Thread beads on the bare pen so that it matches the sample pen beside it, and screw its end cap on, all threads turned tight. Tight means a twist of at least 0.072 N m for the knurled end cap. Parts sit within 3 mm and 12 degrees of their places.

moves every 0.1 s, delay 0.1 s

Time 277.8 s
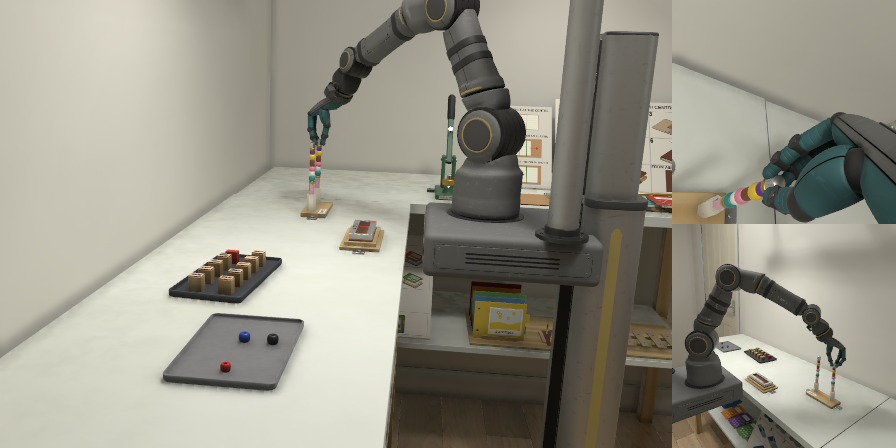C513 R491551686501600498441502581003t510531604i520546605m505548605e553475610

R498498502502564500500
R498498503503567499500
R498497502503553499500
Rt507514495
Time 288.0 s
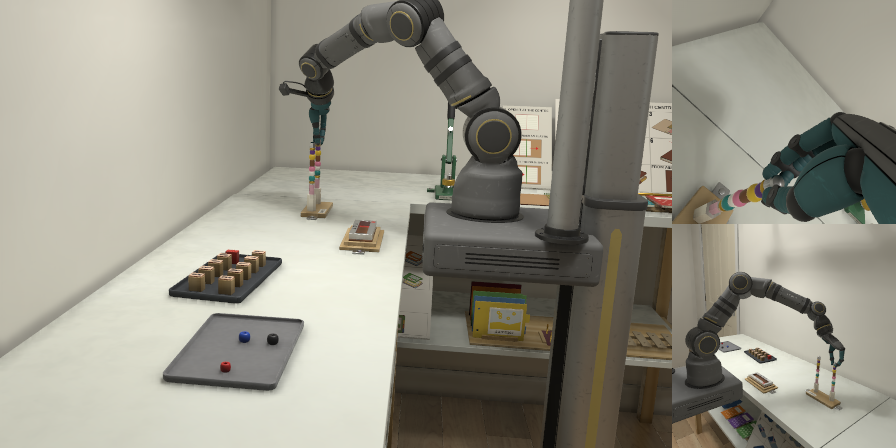C513 R490551686500600501514500599005t510530604i520547606m505549606e537482602

R501500499500461500500t500499500m501501500
R501500499499447500500t500498500i500501500m501502500
R501500500500440500500t500498500i500502500m500502500
R501499501501439500500t500495500i500506500m500506500
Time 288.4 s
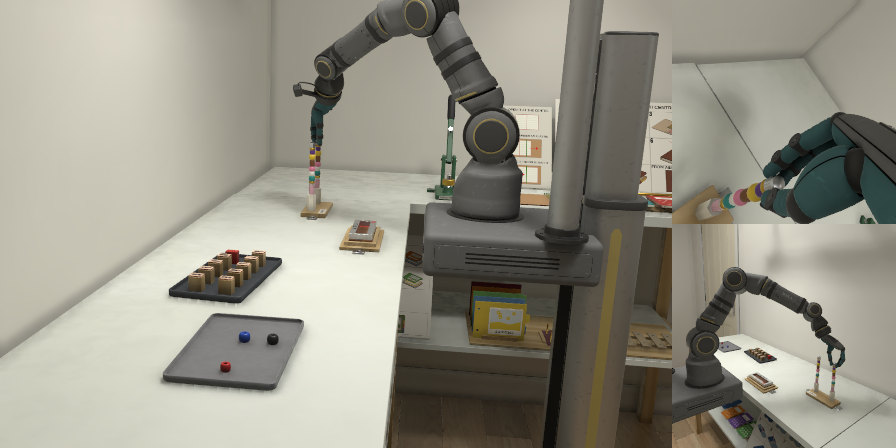C513 R490552686501600498468502595009t510528604i520549606m507551606e547476606

R501498502502439501500t501495500i500508499m499506499
R501496502502439501500t502497500i500506500m499503499
R500496502501437502500i500502500
R499496502501435502500m500499500
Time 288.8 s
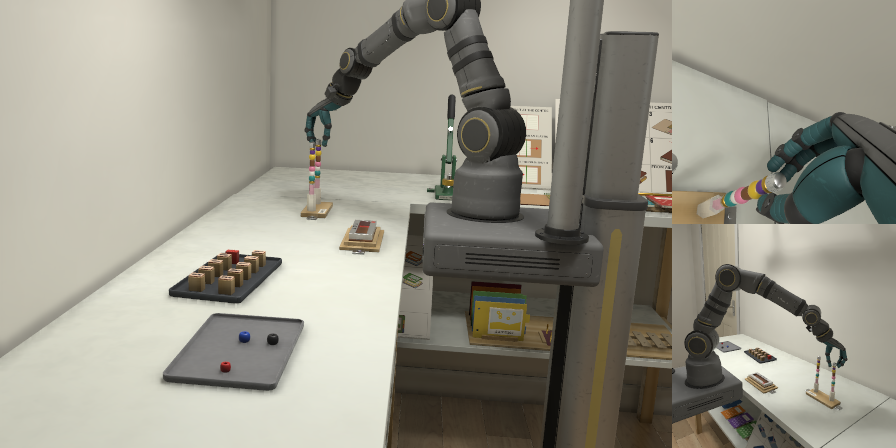C513 R491552686503600500412502547019t512524604i520555605m506556605e558476616

R498497502500435503500t501500500m500499500
R498497502500448503500
R499498501
R500499500499485502500
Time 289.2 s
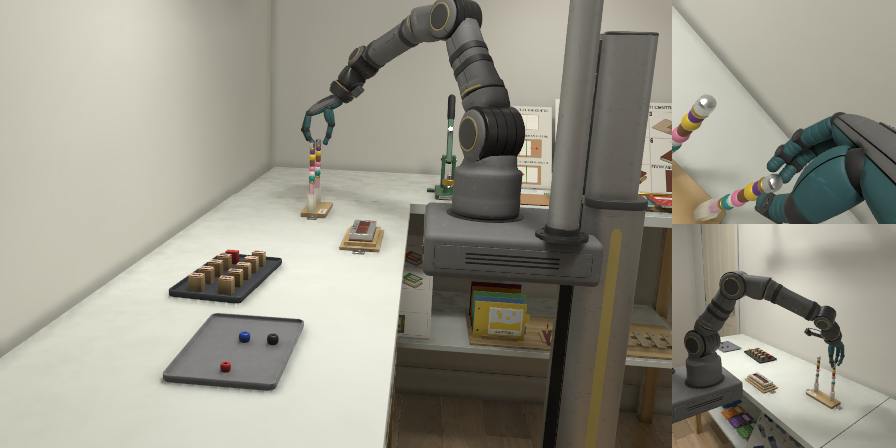C513 R490551687500600501400500497018t513524604i520555605m506555605e560482628

hold
hold
hold
R500499500t500501500i500499500m500499500
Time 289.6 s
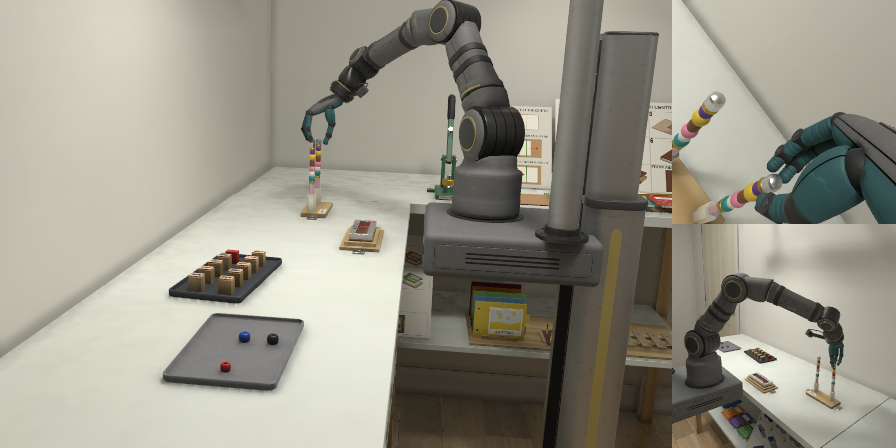C513 R490551686499600500400499494018t513524604i520554605m506555605e560482629

R500499499500501499500t500505500i500495500m500495500
Rm500495500
R500499499500502499500t500505500i500495500m500495500
R500499500500508500500t500504500i500494500m500494500
R500499500500518500500i500494500
